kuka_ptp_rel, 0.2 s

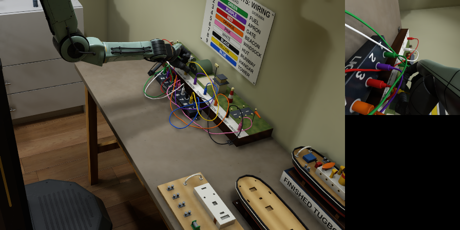R joints -4 7 76 43 -29 -115, 697 102 75, 77 -22 -60, 30 95 2, 0, tips 23 42 128, 30 65 131, 8 52 87, -13 49 77. Torso joints 792. Base. Camera -91 -1141 916, 41 69 -60, 89 -44 10

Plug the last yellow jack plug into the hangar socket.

PTP_REL {A1 0.10, A2 0.06, A3 -0.84, A4 1.10, A5 0.49, A6 -1.25}
GRIP(0.1)
SET_thumb({thumb_x 0.3, thumb_y 3.9, thumb_z -2.8})
SET_index({index_x 0.2, index_y -3.2, index_z -2.5})
SET_middle({middle_x 0.0, middle_y 0.1, middle_z -2.6})
SET_ring({ring_x 0.0, ring_y 0.1, ring_z -2.1})
